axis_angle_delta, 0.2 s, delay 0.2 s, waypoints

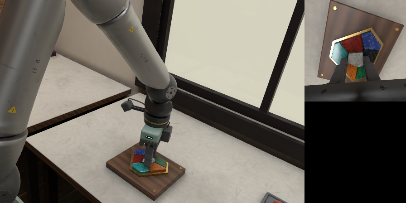R 437 -71 49, 0 0 -100, 93 38 0, 33. Camera -86 -412 544, 73 51 -45, 62 -78 13

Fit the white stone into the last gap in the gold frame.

position: 0.0 0.0 0.0; rotation: 0.02 -0.03 1.00 0.7; gripper: 3.8
